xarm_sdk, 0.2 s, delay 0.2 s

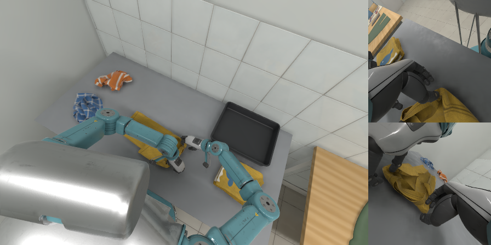R 465 -65 813, 4 26 -97, 13 96 26, 28, tips 15 26 124, 21 68 125, 4 68 125. L 328 -47 815, 4 31 -95, 12 94 31, 28, tips 15 -25 124, 21 -68 125, 4 -68 125. Base. Camera 135 -138 1692, 46 15 -88, 44 -90 7
right.set_servo_cartesian([465.1, -65.2, 813.3, 165.0, 0.1, 172.4])
right.set_gripper_position(245)
right.move_thumb(15.2, 25.5, 124.3)
right.move_index(20.8, 68.1, 125.1)
right.move_middle(4.2, 68.3, 125.1)
left.set_servo_cartesian([328.2, -47.2, 815.4, 161.8, 0.3, 172.6])
left.set_gripper_position(247)
left.move_thumb(15.2, -25.4, 124.4)
left.move_index(21.2, -68.2, 125.4)
left.move_middle(4.4, -68.3, 125.1)
base.move(0.0, 0.0, 0.0)

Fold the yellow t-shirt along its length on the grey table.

right.set_servo_cartesian([461.2, -73.1, 812.8, 177.4, 0.1, 172.4])
right.set_gripper_position(243)
right.move_thumb(15.2, 25.9, 124.3)
right.move_index(20.9, 67.9, 125.1)
right.move_middle(4.3, 68.0, 125.2)
left.set_servo_cartesian([325.7, -56.1, 813.8, 175.0, 0.2, 172.6])
left.set_gripper_position(242)
left.move_thumb(15.1, -25.0, 124.3)
left.move_index(21.2, -68.0, 125.4)
left.move_middle(4.4, -68.1, 125.0)
base.move(0.0, -0.2, 0.0)
